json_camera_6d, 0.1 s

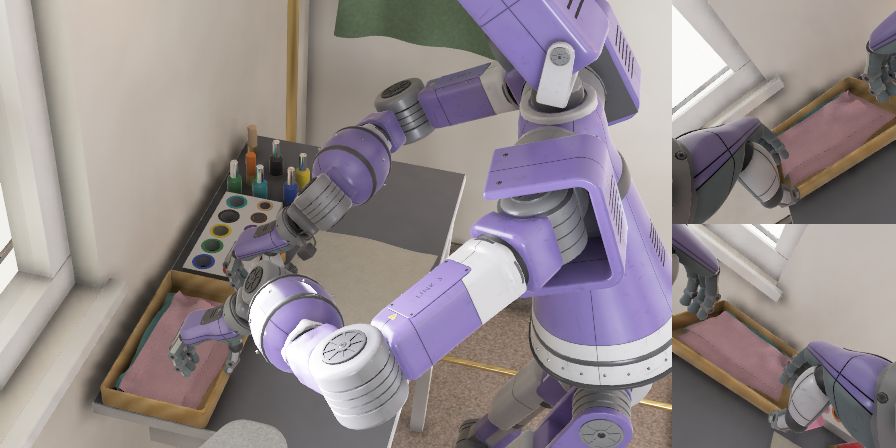R -134 106 1745, -5 78 63, -97 -19 16, 41, tips 15 19 124, 21 75 126, 4 75 125, -13 76 122. L -193 214 1607, -5 78 63, 97 20 -16, 41, tips 15 -19 124, 21 -75 126, 4 -75 125, -13 -76 122. Base. Camera 1281, 4 -78 -63
{"right": {"position": [-0.134, 0.106, 1.745], "rotation": [-0.247, 0.600, -0.761, -0.968, -0.192, 0.163], "gripper": 0.041, "thumb": [0.015, 0.019, 0.124], "index": [0.021, 0.075, 0.126], "middle": [0.004, 0.075, 0.125], "ring": [-0.013, 0.076, 0.122]}, "left": {"position": [-0.193, 0.214, 1.607], "rotation": [0.250, -0.601, 0.759, 0.967, 0.195, -0.164], "gripper": 0.041, "thumb": [0.015, -0.019, 0.124], "index": [0.021, -0.075, 0.126], "middle": [0.004, -0.075, 0.125], "ring": [-0.013, -0.076, 0.122]}, "base": [0.000, 0.000, 0.000]}

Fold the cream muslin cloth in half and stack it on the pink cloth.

{"right": {"position": [-0.103, 0.110, 1.743], "rotation": [-0.247, 0.602, -0.759, -0.968, -0.188, 0.166], "gripper": 0.041, "thumb": [0.015, 0.019, 0.124], "index": [0.021, 0.075, 0.126], "middle": [0.004, 0.075, 0.125], "ring": [-0.013, 0.076, 0.122]}, "left": {"position": [-0.160, 0.218, 1.605], "rotation": [0.251, -0.601, 0.759, 0.967, 0.192, -0.169], "gripper": 0.041, "thumb": [0.015, -0.019, 0.124], "index": [0.021, -0.075, 0.126], "middle": [0.004, -0.075, 0.125], "ring": [-0.013, -0.076, 0.122]}, "base": [0.000, 0.000, 0.000]}
